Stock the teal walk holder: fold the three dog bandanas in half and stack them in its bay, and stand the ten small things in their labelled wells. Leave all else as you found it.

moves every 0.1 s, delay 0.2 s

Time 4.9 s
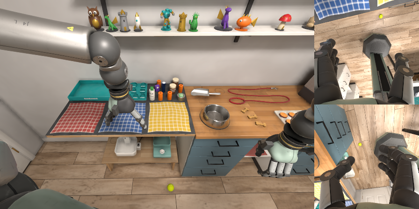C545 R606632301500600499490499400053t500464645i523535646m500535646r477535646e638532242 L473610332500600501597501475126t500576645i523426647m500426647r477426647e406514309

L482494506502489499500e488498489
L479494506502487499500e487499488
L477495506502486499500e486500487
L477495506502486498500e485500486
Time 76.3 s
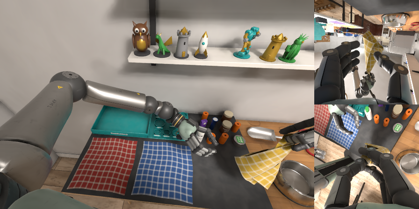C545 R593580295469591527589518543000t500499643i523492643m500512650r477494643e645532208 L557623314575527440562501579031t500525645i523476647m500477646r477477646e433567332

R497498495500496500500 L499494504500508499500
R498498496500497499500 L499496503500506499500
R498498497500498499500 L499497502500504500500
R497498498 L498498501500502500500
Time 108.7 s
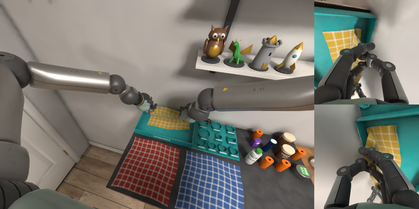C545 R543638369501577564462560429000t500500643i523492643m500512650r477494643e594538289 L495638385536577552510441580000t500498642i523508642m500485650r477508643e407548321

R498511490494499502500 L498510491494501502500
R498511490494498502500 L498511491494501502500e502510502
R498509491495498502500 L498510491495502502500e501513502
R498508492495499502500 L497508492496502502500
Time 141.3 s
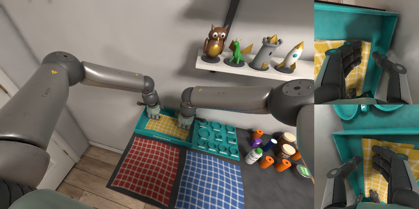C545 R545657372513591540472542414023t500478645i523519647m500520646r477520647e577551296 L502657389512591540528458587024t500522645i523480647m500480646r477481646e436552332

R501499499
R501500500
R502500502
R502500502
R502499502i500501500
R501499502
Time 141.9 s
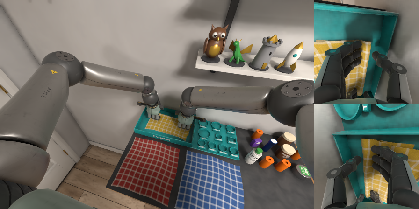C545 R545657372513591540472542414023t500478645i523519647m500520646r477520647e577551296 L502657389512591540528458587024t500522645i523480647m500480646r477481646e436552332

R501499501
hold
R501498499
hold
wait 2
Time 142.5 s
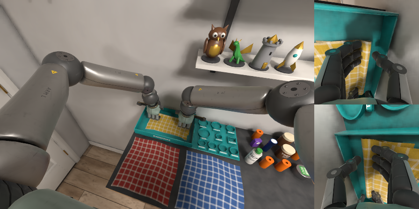C545 R546657374513591540472542414023t500478645i523519647m500520646r477520647e577552296 L502657389512591540528458587024t500522645i523480647m500480646r477481646e436552332

R500496498t500497500i500504500m500503500r500503500 L500496498t500504500i500496499m500496500r500496500
R500493497499500500500t500495500i500505500m500505500r500505500e503502499 L500493497499500500500t500505500i500495499m500495500r500495500
R500490495497500501500e503503500 L499489496498500501500i500495500
R499488494496500501500e503500499 L499487494497500501500
R499487493496500501500e500497500 L498488492496500501500
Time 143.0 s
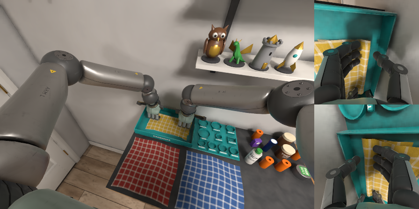C545 R545656373512591539472541413029t500476645i523523647m500523646r477523647e578552296 L502655388512591539528459587030t500525645i523477646m500477647r477477646e436552332

R498490491495500502500 L497490492495500502500
R497494490494500502500 L497495491494500502500
R498497489493500502500 L497498490493500502500
R497499488492500502500 L496499489492500503500
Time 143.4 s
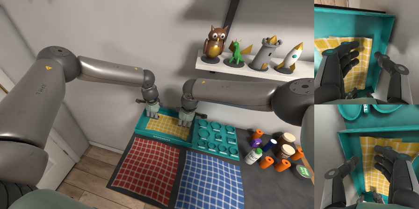C545 R544652370510594532471534410033t500474645i523524647m500525646r477525647e579550295 L501651385511594533529466590033t500526645i523475647m500475647r477476646e435548332

R497499487492500503500 L496498488492500503500
R496499486492500503500 L495498486492500503500
R497499485493500502500 L494498485492500503500
R496499483493500502500 L493499485493500502500
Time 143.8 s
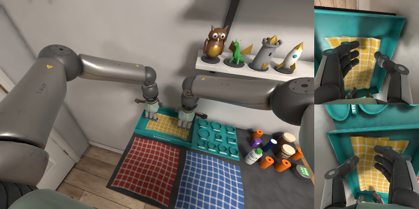C545 R543651366507597522471523407033t500474645i523524647m500525646r477525647e578550295 L499651381508597523529476593033t500526645i523475647m500475647r477476646e437547332

R497499483492500503500 L493499484493500502500
R496499484493500503500 L493499485493500503500
R497499485494500502500 L495499486494500503500
R498499488495500501500 L496499489496500502500
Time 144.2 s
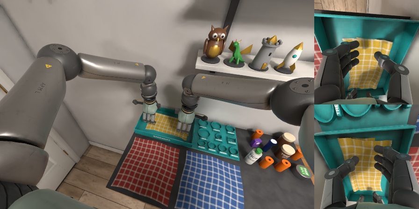C545 R541651358503599510470510405033t500474645i523524647m500525646r477525647e578550295 L496651374504599510530489595033t500526645i523475647m500475647r477476646e437547332

R499499491497500501500 L497499491497500501500
hold
R500498497 L499499497
hold
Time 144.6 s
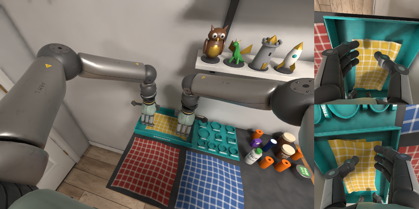C545 R540651354501600504470504405033t500474645i523524647m500525646r477525647e578550295 L494651370501600504530496595033t500526645i523475647m500475647r477476646e437547332

hold
R500500499500500500500 L500500498500500500500
R500503498499500500500 L500503498499500500500
R500508497498500501500 L500507497498500501500
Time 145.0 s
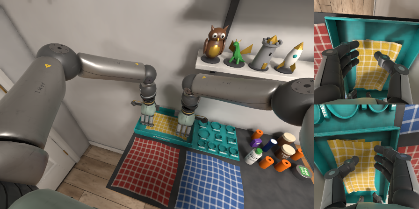C545 R539651354501600504470504405033t500474645i523524647m500525646r477525647e579550295 L494651370501600504530496595033t500526645i523475647m500475647r477476646e436547331

R501511497498500501500 L500510496498500501500
R502512496498500501500 L500512496498500501500
R502511495 L499511496498500501500
R501508496499500500500 L499507496498500500500
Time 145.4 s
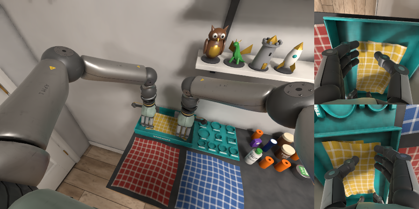C545 R539655353500600501470501405033t500474645i523524647m500525646r477525647e577553296 L494655369500600501530499595033t500526645i523475647m500475647r477476646e438549332

R501505497499500500500 L500504497499500500500
L500501498
hold
hold
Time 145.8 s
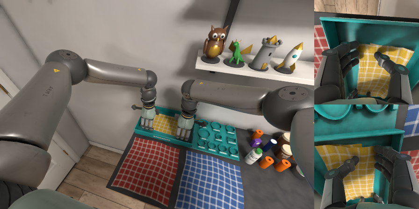C545 R540659352500600499470499405033t500474645i523524647m500525646r477525647e577555296 L493659368500600499530501595033t500526645i523475647m500475647r477476646e439551332

L501499499
R500501498 L500501499
L500502498
R501502498 L500502498
R501502499 L501502498
hold
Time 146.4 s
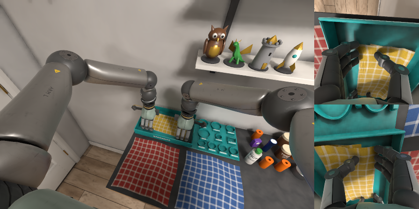C545 R540659352500600499470499405033t500474645i523524647m500525646r477525647e576556296 L493659368500600499530501595033t500526645i523475647m500475647r477476646e439552332

hold
hold
R501502498t500499500
hold
L500502498t500501501
Rt500498501
Ri500501500
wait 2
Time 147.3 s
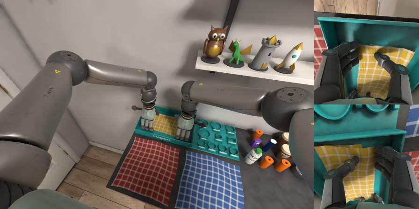C545 R540660353500600499470499405033t500474645i523524647m500525646r477525647e576556297 L493660369500600500530500595033t500526645i523475647m500475646r477476646e439552333

hold
R501502498501500500500t500498501 L500502498501500500500
R500502498502500499500
L500501498501500500500
R501501499
L501502499
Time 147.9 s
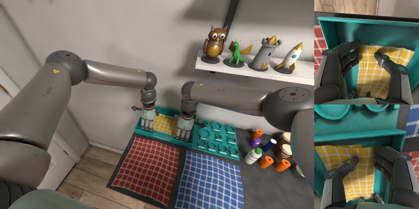C545 R540660353501600501470501405033t500473645i523525646m500524646r477525647e577556296 L493660368500600501530499595033t500526645i523475647m500475646r477476646e438552333

hold
R501502498m500501501
Lm500499501
hold
Lt500501500
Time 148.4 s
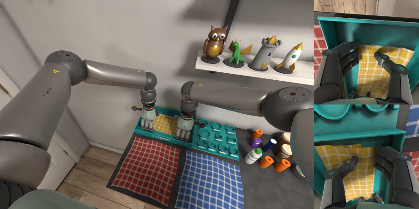C545 R540660353501600501470502405033t500473645i523525646m500524646r477525647e577556296 L493660368500600502530498595033t500526645i523475647m500476646r477476646e438552333

Rm500502501
Ri500501501
R501502499t500504499i500497500m500497500r500497500 L500501499t500496500i500504500m500503500r500503500
Rt500508500i500494500m500495500r500493500 Lt500492500i500507500m500506500r500506500
Rt500506500i500490500r500490500 L500502499i500505500m500510500r500509500
Rt500505500i500495500m500496500r500495500 Lt500495500i500505500m500504500r500504500
Rt500505500i500495500m500496500r500495500 Lt500495500i500505500m500504500r500504500
Rt500505500m500496500 Lt500496499i500502499m500501500r500501500
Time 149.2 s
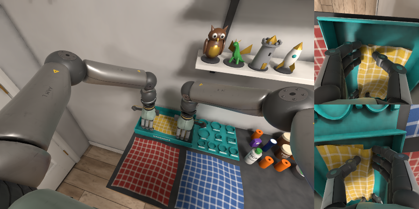C545 R540660353501600501470502405024t500478645i523518646m500520646r477518647e577556296 L493660369500600502530498595021t500521645i523480647m500482646r477482646e438552333

Rm500496500 Lt500491497i500505498m500504499r500504499
Rt500506498i500497499r500497499 Lt500485494i500507497m500508497r500507497
Rt500511496i500494499m500495499r500493498 Li500507498r500508498
R501501498t500515494i500492498m500493498r500491497 Lt500490496i500506499m500506499
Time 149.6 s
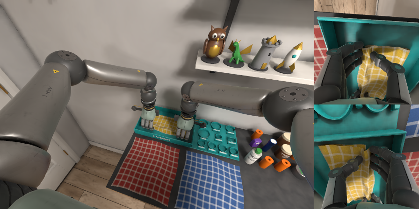C545 R540660353501600502470502405015t500483645i523515646m500516646r477515647e577556296 L493660368500600502530498595013t500515644i523485646m500485646r477485646e438552333

Rt500511495m500495498r500493498 L501500499t500494498m500504500r500504500
R501501498t500505498m500497499 Lt500497500m500503500r500502500
Rt500499501i500500501m500499500r500500501 L501501499t500500501i500500501m500502501r500500501
R500501499t500497502i500502501m500500501r500502501 Lt500502502i500498501m500501501r500499501
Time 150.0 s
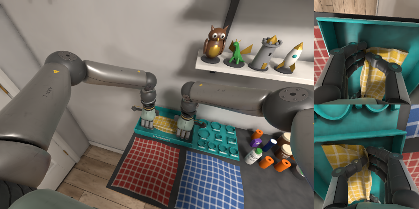C545 R540660353501600501470501405000t500494641i523508645m500511645r477508644e577556296 L493660368500600501530499595000t500506640i523491644m500489644r477491644e438552332

Rt500496502m500501501 Lt500503502r500498501
Rt500496502r500502501 L500502499t500503502i500498501m500500501
R501502499t500496502i500502501 Lt500503502
Ri500503501m500502501r500502501 Lt500504502m500499501r500498501
Li500499501
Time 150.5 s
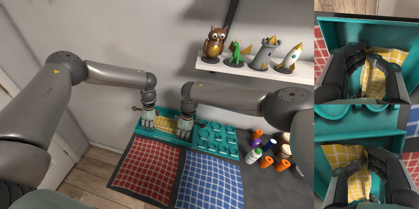C545 R540660353501600501470501405002t500491642i523508645m500511645r477508645e577556296 L493660368500600502530498595000t500508642i523490645m500490645r477491645e438552333

Rt500497501r500503501
hold
L500502499
Lt500504502
R500501498i500502501m500502501
Rt500498501
Rr500502501
Rt500498501
Lm500499501
Rm500502501
Rt500502500i500500501m500500501r500500501 L500501499t500500501i500501500m500501500r500501500
Rt500507498i500497500m500497500r500497500 Lt500495498i500504499m500503499r500503499
Rt500512495i500494498m500495498r500494498 Lt500489495i500507497m500506498r500507498
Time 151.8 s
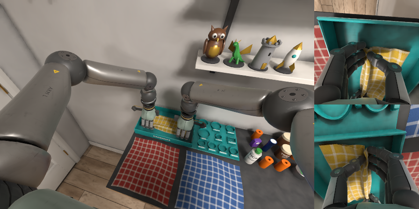C545 R540660353501600501470502405006t500488644i523510645m500512645r477509645e577556296 L493660368500600502530498595002t500510643i523489646m500490646r477490646e438552333

Rt500512495i500494498m500494498r500493498 Lt500488495i500507498m500507498r500507498
R501501499t500510495i500495498m500494498 L500501498i500505498
Lt500490495
Rr500498499 Lt500490495i500502500m500508498r500503499
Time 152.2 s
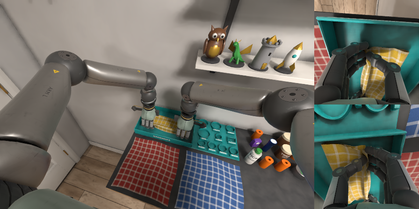C545 R540660353501600501470501405000t500493642i523505644m500511645r477504644e577556296 L493660368500600502530498595000t500507643i523496644m500490646r477495644e438552333

hold
Rt500510496i500499500 Li500501500m500509497
Lt500489495r500503499
R501502498
R501502498t500510495i500499500m500492498r500498500 Li500501500
hold
R501501498
Ri500499500
Rr500498499 Lm500510497r500503499
hold
Rm500491498
hold
L500501498
R500499499501500500500i500499500r500498499 L500500498501500499500
R500497499503500500500t500511495 L501498498502500499500
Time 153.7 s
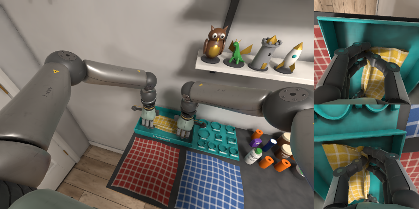C545 R540660353501600501470501405000t500493643i523502644m500511646r477502644e577556296 L493660368500600502530498595000t500506643i523499644m500490646r477496644e438552333

R500494499504501499500 L501496498503500499500t500489495i500501500r500503499
R501492499504501499500i500499499r500498499 L501493498504500499500m500511496
R501491500506500498500i500499499m500489496r500497499 L501491498505500498500r500503499
R501490500507500498500 L501491500507500498500i500501499m500511496
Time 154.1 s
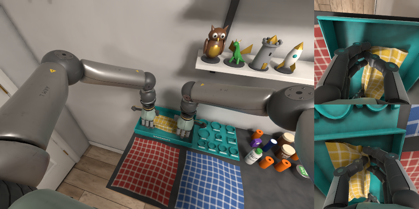C545 R539658353502600505469506405000t500495642i523501644m500512647r477501644e579555295 L493659368502600505530495595000t500502641i523499644m500490647r477498644e436551332

R501490500507500498500i500499500 L501491500507500498500
R501491501507500498500 L502491501507500497500t500493497i500501500r500501500
R502492502507500498500 L502491502507500497500
R502492503507500498500t500510495 L502492502507500498500t500493496r500501500
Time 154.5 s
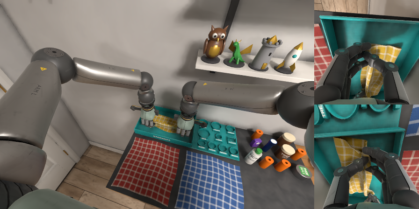C545 R540655354505599515470516406000t500495642i523500643m500512647r477499643e582552295 L494655369505599515530485594000t500501641i523500643m500490647r477500643e432549331

R502492503507500498500 L502492503508500498500t500492496i500501500m500513495
R502493502506500498500 L502493503506500498500r500501500
hold
Rm500488496 L501499499501500500500i500501500
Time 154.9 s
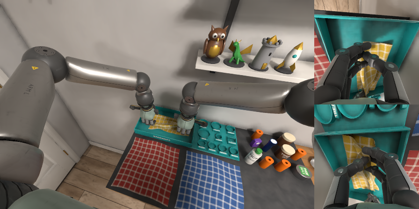C545 R540651356508596525470527408000t500496642i523500643m500513647r477499643e584549294 L494652371508596525529473592000t500501641i523501643m500489648r477501643e427548330

Lr500501500
Lt500496498i500499500m500511496r500499500
Lt500501501i500496502m500508498r500496502
Lt500505501i500492502m500504498r500492502
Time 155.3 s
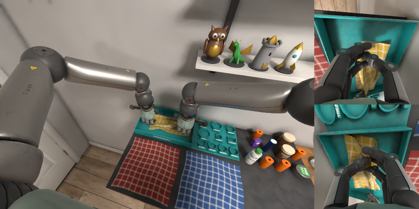C545 R541651356508596527470528409000t500496642i523500643m500513647r477499643e585548294 L495651371509596527529472591000t500500641i523502643m500489648r477502643e427548330

R500499499 L501499498499500501500t500517502i500483503m500493499r500483503
R499499499 L501499498497500501500t500525502i500481502m500487499r500481502
R499500499 L502498497496500501500t500525502i500480501m500482500r500480501
R499500499 L502499497495500502500i500485500m500486500r500484500
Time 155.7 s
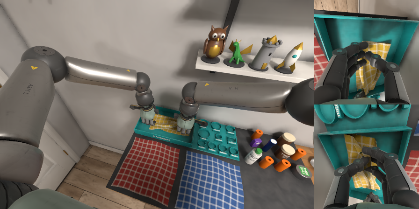C545 R540651356509596527470528409000t500496642i523500643m500513648r477499643e585548294 L495651371508596525529473592004t500509643i523491646m500488647r477491646e427548330

R498500499 L503499497495500502500i500490500r500490500
R498500499 L503499496494500502500t500504500
R498501500 L502499496494500502500t500501500m500500499
R498501500 L502499496494500502500
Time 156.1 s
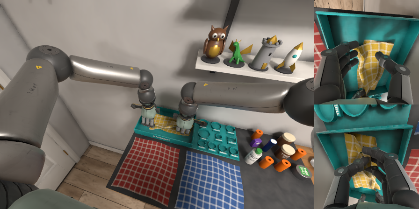C545 R540651356509596527470528409000t500496642i523500643m500513648r477499643e584549294 L495651370506598519530480593039t500529645i523474646m500473647r477474646e430548331

R498500499 L502499496494500503500
R499500499 L503499497495500502500
R500500499 L503499497496500502500
R499500499i500499500 L502499497496500501500
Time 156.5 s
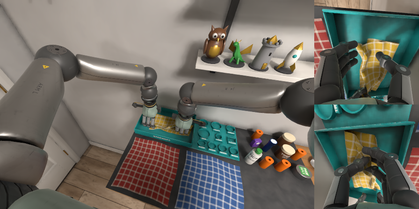C545 R538652357508596527470528409000t500496642i523500643m500513648r477499643e583549294 L496651368503600509530491595040t500530645i523472646m500473646r477472646e435548331

L501499497497500501500
L500499498
hold
hold
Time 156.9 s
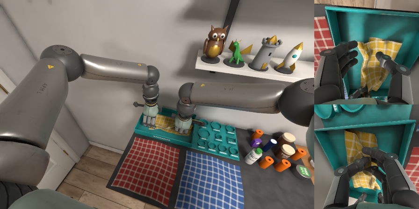C545 R538652357508596527470528409000t500496642i523499643m500513648r477499643e582550295 L497651368501600504530496595040t500530645i523472646m500473646r477472646e438548332

L501500499t500498500i500502500m500501500r500502500
L501502499t500495500i500505500m500504500r500505500
L500505499499500500500
L500507499t500495500i500505500m500504500r500505500
L501508499t500498500i500500501m500500501r500500501
L501508499t500496499i500502500m500501500r500502500
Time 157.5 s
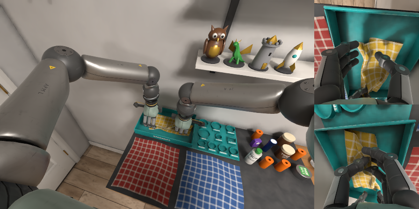C545 R538652357508596527470528409000t500496642i523499643m500513648r477499643e582550295 L497653368501600503530497595034t500527645i523476646m500475646r477476646e439549332

L501508499t500499500
L501507499499501501500t500499500m500501500
L501505499t500493498i500504499m500504499r500504499
L501503499500500500500t500499500i500501500m500501500r500501500
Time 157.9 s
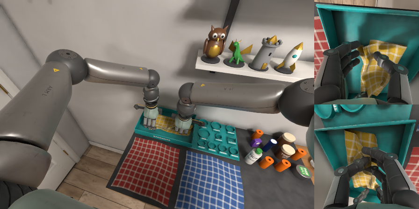C545 R538652357508596527470528409000t500496642i523499643m500513648r477499643e582550295 L497657368501600503530497595029t500524644i523478647m500476646r477478647e440551332

Lt500499500i500501500r500501500
Lt500502501i500499500m500501500r500499500
Lm500501501
Lr500499500
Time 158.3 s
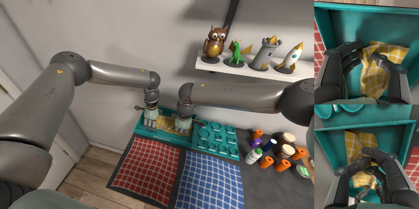C545 R538652357508596527470528409000t500496642i523499643m500513648r477499643e582550295 L497659368500600502531498595025t500521644i523480646m500478646r477480646e441552333

hold
L500500498
L500501498
L500502499
L501502499
L501502498
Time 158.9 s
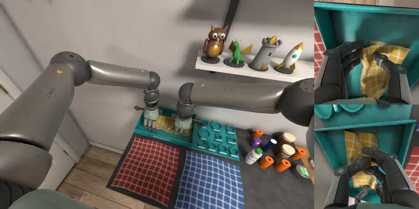C545 R538652357508596527470528409000t500496642i523499643m500513648r477499643e582550295 L497659368501600502531498595025t500522645i523479646m500479647r477479646e441553333

Lm500499500
L500502499
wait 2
Lt500499500i500501500m500500501r500501500
Lt500496500i500504500m500504500r500504500
hold
Lt500496500i500504500r500504500
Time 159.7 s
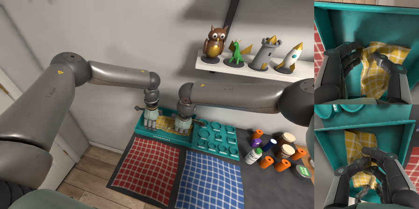C545 R538652357508596527470528409000t500496642i523499643m500513648r477499643e582550295 L497660368501600502531498595025t500522645i523479646m500480646r477479646e441553333

L500501498t500496500i500504500m500503500r500504500
Lt500496500i500504500m500503500r500504500
Li500504500r500504500
Lt500496501i500504501m500503501r500504501
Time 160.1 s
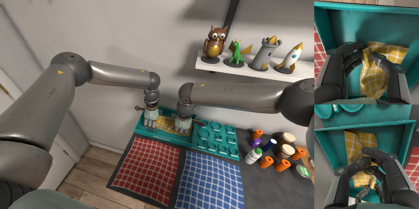C545 R538652357508596527470528409000t500496642i523499643m500513648r477499643e582550295 L497660368501600502531498595016t500518644i523484646m500484646r477483646e441553333

Li500504501m500503501r500504501
Lt500496500i500505500m500503500r500505500
L500502499t500495500i500506500m500505500r500506500
Lt500495500i500506500m500505500r500506500
